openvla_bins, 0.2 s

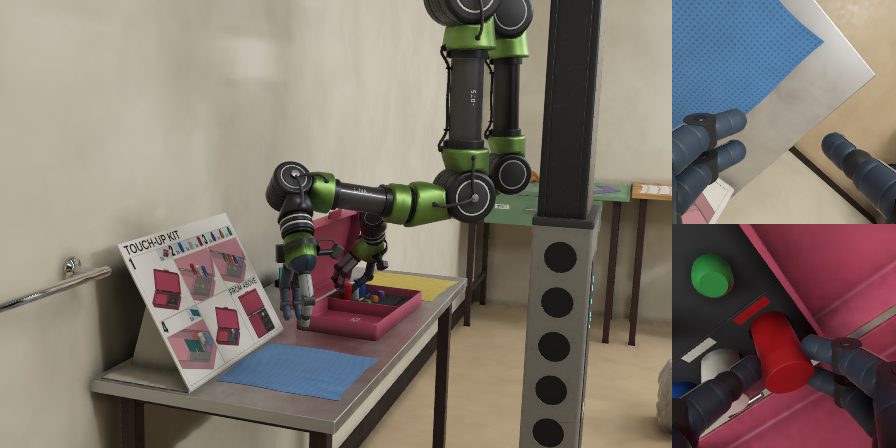R 27 157 2054, -48 83 29, -73 -18 -66, 25, tips 0 -21 145, 12 20 146, -12 21 146. L -67 165 1465, -2 98 18, 33 17 -93, 50, tips 0 34 145, 12 -33 147, -12 -33 147. Base. Camera 1418, 2 -99 -17

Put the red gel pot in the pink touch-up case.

128 132 128 128 128 128 20 128 128 128 128 128 128 128 128 128 128 128 128 128 128 128 101 128 128 128 128 128 128 128 128 128 128 128 128
